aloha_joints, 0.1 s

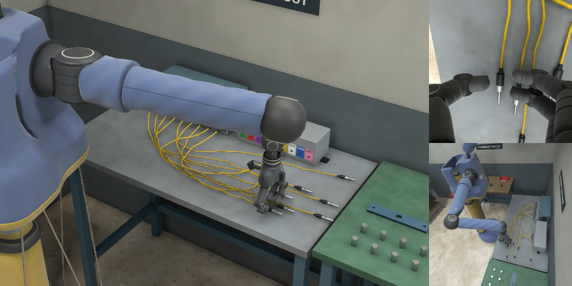R joints 83 89 -113 110 -62 -10 118, 460 -667 22, -1 0 -100, 99 -16 -1, 30, tips 0 -27 159, 15 26 160, -15 26 160. Torso joints 845. Base. Camera -1208 -1220 1414, 76 35 -55, 41 -91 0
[1.454, 1.553, -1.980, 1.925, -1.082, -0.180, 2.063, 0.20, 0.000, -0.027, 0.159, 0.015, 0.026, 0.160, -0.015, 0.026, 0.160, 0.845, 0.000, 0.000, 0.000]

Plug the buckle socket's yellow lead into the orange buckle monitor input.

[1.450, 1.552, -1.982, 1.924, -1.076, -0.181, 2.061, 0.17, 0.000, -0.023, 0.159, 0.015, 0.023, 0.160, -0.015, 0.023, 0.160, 0.845, 0.000, 0.000, 0.001]
